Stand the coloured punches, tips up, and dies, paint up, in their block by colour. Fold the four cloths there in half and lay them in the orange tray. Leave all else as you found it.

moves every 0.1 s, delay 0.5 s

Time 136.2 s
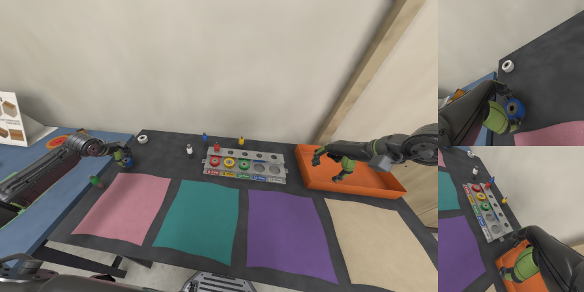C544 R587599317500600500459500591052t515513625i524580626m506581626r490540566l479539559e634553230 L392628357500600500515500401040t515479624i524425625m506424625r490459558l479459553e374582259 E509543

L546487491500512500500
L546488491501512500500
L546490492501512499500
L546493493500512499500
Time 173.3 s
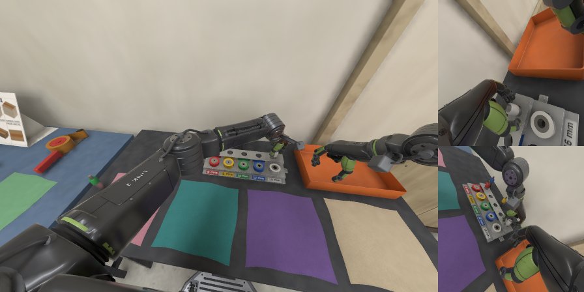C544 R586599317500600500459500591052t515513625i524580626m506581626r490540566l479539559e633553230 L562623362497600504425501434042t515482624i524425626m506425625r490460566l478461559e477571309 E509543

L474477507500494500500e479486509
L462489512500491499500
L456495514499490499500
L454497515499490499500
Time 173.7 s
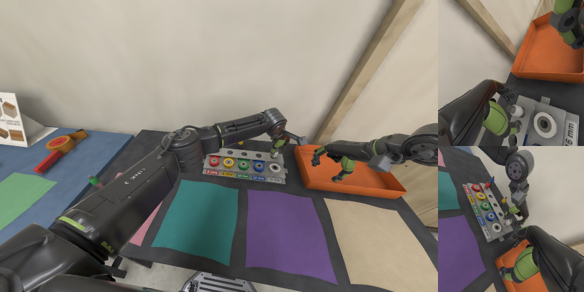C544 R586599317500600500459500591052t515513625i524580626m506581626r490540566l479539559e633553230 L561614362497600504425501434051t515486624i524420626m506420625r490460566l478461559e476566311 E509543

L454498515499490499500
L455499515499490500500e469497504
L455498515499490500500
L455497515499490499500
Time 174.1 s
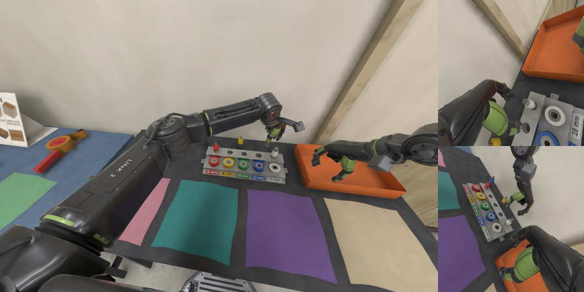C544 R586599317500600500459500591052t515513625i524580626m506581626r490540566l479539559e633553230 L550606366498600504431502427052t515486624i524420626m506420625r490460566l478461559e463562315 E509543

L454498514499490499500
L454499514499491500500
L455498515499491500500
L455498515499490499500
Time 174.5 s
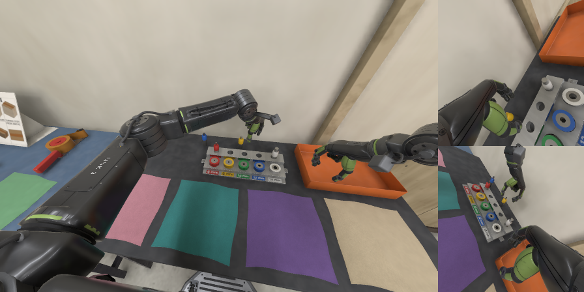C544 R586599317500600500459500591052t515513625i524580626m506581626r490540566l479539559e633553229 L530605373498600503443501418052t515486624i524420626m506420625r490460566l478461559e448562317 E509543

L455499516499490499500e477498496
L456500517499491500500e479497495
L457500519500493500500e483499496
L459504519500494500500e487502497
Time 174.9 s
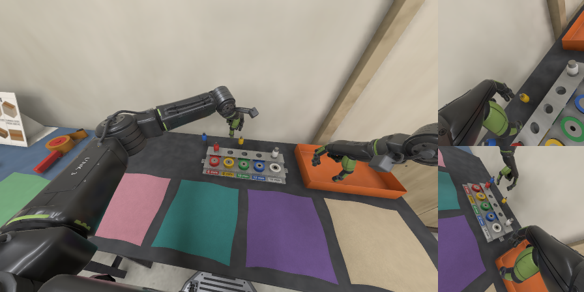C544 R586598317500600500459500591052t515513625i524580626m506581626r490540566l479539559e633553229 L511605379499600501456501410052t515486624i524420626m506420625r490460566l478461559e435563316 E509543

L463507517500494500500
L472513512
L486516506500498500500
L495513501
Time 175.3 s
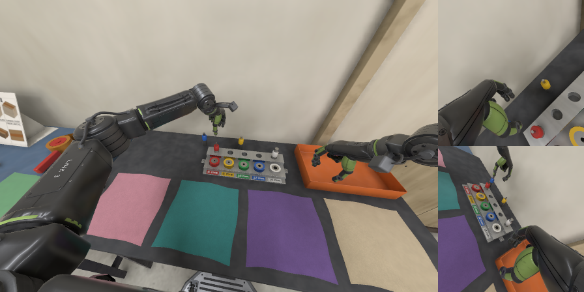C544 R586599317500600500459500591052t515513625i524580626m506581626r490540566l479539559e633554229 L492605386500600500469500405052t515486624i524420626m506420625r490460566l478461559e425562314 E509543

L499506499
hold
hold
hold
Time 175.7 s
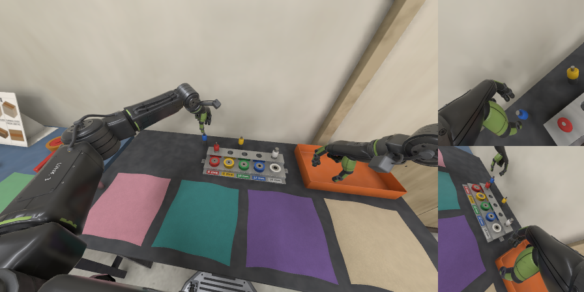C544 R586599317500600500459500591052t515513625i524580626m506581626r490540566l479539559e633554229 L479610393500600499475500403052t515486624i524420626m506420625r490460566l478461559e422565313 E509543

hold
L498502499
L498506499
L498510499
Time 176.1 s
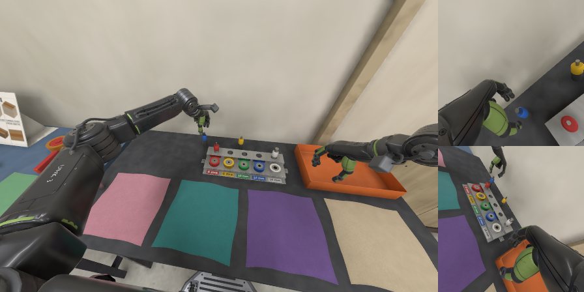C544 R586599317500600500459500591052t515513625i524580626m506581626r490540566l479539559e633554229 L478613393500600499476500403052t515486624i524420626m506420625r490460566l478461559e422566313 E509543

L498512500
L499514499
L499514499
L499513499
L499513499
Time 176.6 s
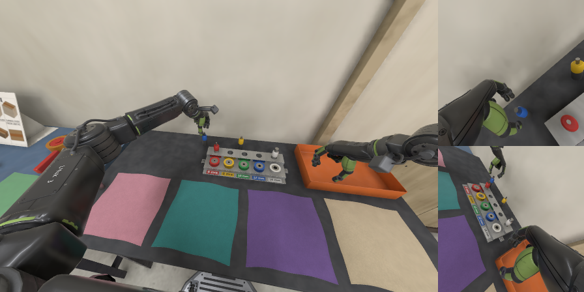C544 R586599317500600500459500591052t515513625i524580626m506581626r490540566l479539559e633554229 L478615393500600500476500403052t515486624i524420626m506420625r490460566l478461559e421567312 E509543

L499511499
L499506499
L499502499
hold
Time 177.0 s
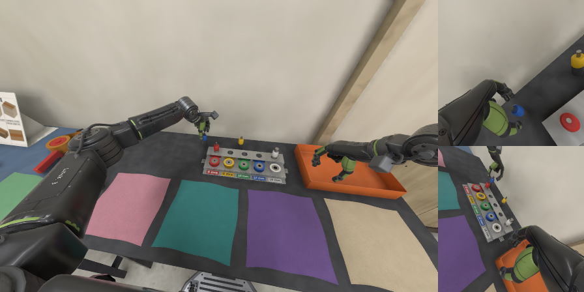C544 R586599317500600500459500591052t515513625i524580626m506581626r490540566l479539559e633554229 L478621393500600499476499403052t515486624i524420626m506420625r490460566l478461559e422570312 E509543

hold
hold
Lt500494500i500505500m500505500
hold
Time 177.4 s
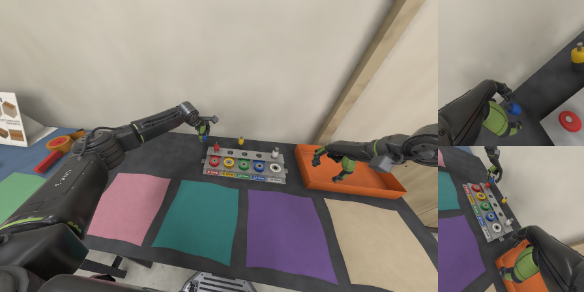C544 R586599317500600500459500591052t515513625i524580626m506581626r490540566l479539559e633554229 L478625393500600500476500403052t515486624i524420626m506420625r490460566l478461559e422572312 E509543

Lt500494500i500505500m500505500
Lt500496500i500506500m500505500
Lt500497500i500506500m500505500
Lt500497500i500506500m500505500
Lt500497500i500506500m500505500
Lt500497500i500506500m500505500
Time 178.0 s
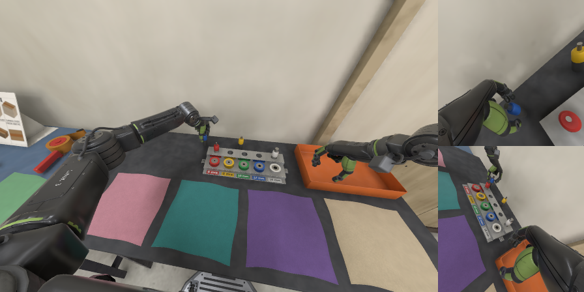C544 R586599317500600500459500591052t515513625i524580626m506581626r490540566l479539559e633554229 L478625393500600500476500403042t515481624i524425626m506424625r490460566l478461559e422572312 E509543

Lt500496500i500506500m500505500
Lt500496500i500506500m500505500
Lt500496500i500507499m500505500
Lt500496500i500501499m500505500
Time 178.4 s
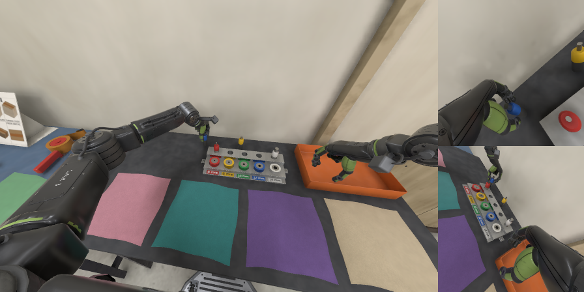C544 R586599317500600500459500591052t515513625i524580626m506581626r490540566l479539559e633554229 L478625393500600500476500403032t515478624i524432626m506430625r490460566l478461559e422572312 E509543

Lt500501500m500505500
Lm500503500
Lt501492498i499507499m500503498
Lt501483496i499509498m500505497r500500497l501500497
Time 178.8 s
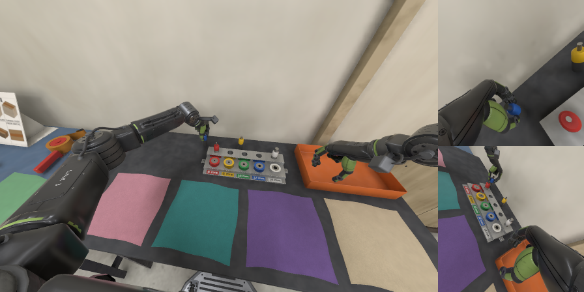C544 R586599317500600500459500591052t515513625i524580626m506581626r490540566l479539559e633554229 L478625393500600500476500403022t515474624i524438626m506437625r490460566l478461559e422572312 E509543

Lt501485496
Lt501484496i498508497m499506497r500500497
Li498509497r500500497l501499498
Lm499507497l501499498
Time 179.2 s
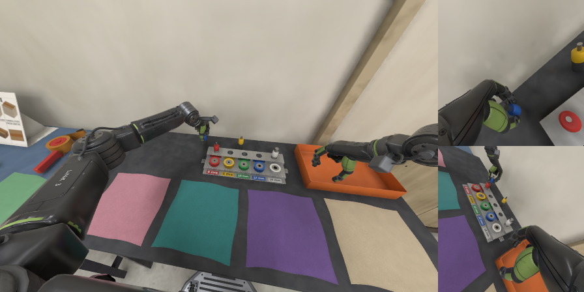C544 R586599317500600500459500591052t515513625i524580626m506581626r490540566l479539559e633554229 L478625393500600500476500403021t515475624i524438625m506440626r490460566l478461559e422572312 E509543

Lt502484496r500500497l500500498
L499494499i498510497r500500497l500500498
L499484499t502483495l500500498
L499469499t502482495m500507497r500499497l500499498e498484502
L499458499t502480494i498512496m500508497l500499498e498479502
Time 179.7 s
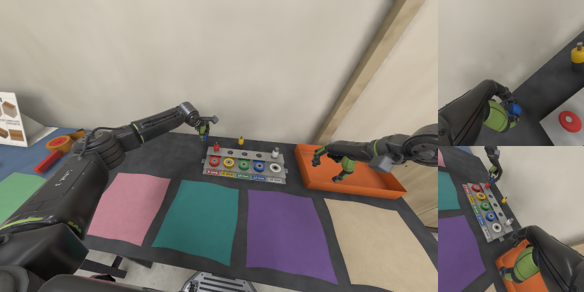C544 R586599317500600500459500591052t515513625i524580626m506581626r490540566l479539559e633554229 L478625393500600500476500403018t514472624i524439625m506440625r490460561l479460555e422572312 E509543

L501454497501501500500m500509496e500479503
L506456495r500499499l500499499e503480503
L515463490500503500500
L526471483500506500500
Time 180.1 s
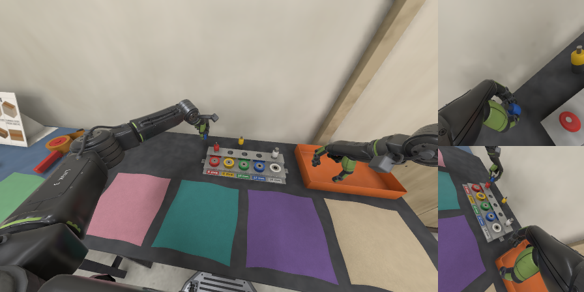C544 R586599317500600500459500591052t515513625i524580626m506581626r490540566l479539559e633553229 L478619393500600499476499403018t515472624i524439626m506440625r490460558l479460553e422569312 E509543

L533479479500507500500r499498499
L536484479500508500500
L538490480499509500500
L540495482499509500500
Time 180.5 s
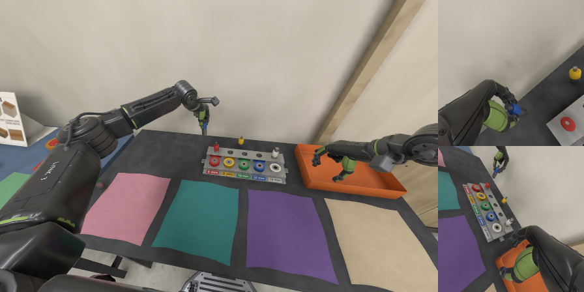C544 R586598317500600500459500591052t515513625i524580626m506581626r490540566l479539559e633553229 L481601391500600500473500404017t515472624i524439626m506440625r490459557l478459551e422560313 E509543

L541498483499510500500e526498506
L541500483500510500500e527498505
L541500483500510500500e528499504
L542499483500510500500e531500503
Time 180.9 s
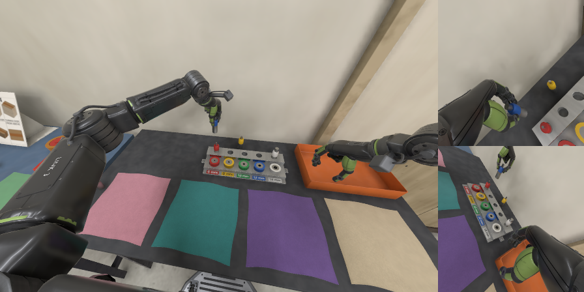C544 R586598317500600500459500591052t515513625i524580626m506581626r490540566l479539559e633553229 L497595383500600500462500407017t515472624i524439626m506440625r490457556l478458551e428558315 E509543

L541499483500510500500e532500502
L541500483499510500500e533500500
L539505484499508500500i498513495m500508496e533501499
L537512486500505500500
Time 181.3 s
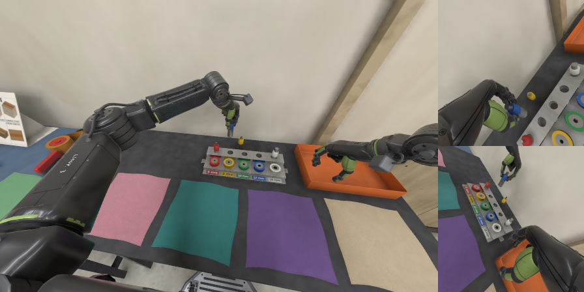C544 R586599317500600500459500591052t515513625i524580626m506581626r490540566l479539559e633553229 L515596376499600499449499414017t515472624i524439626m506440625r490457556l478458551e439558316 E509543

L531521489
L524528491500501499500
L515529493
L506524496
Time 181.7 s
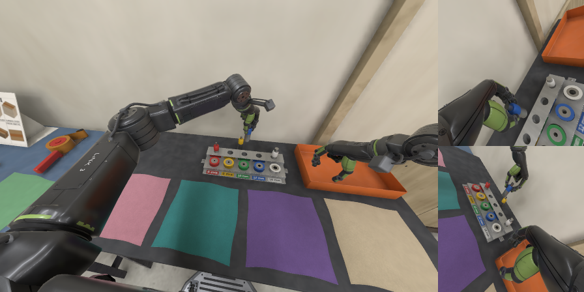C544 R586599317500600500459500591052t515513625i524580626m506581626r490540566l479539559e633553229 L534597370498600498437497422017t515472624i524439626m506440625r490457556l478458551e452558317 E509543

L500515499t503479493m499508497
hold
hold
L499498498
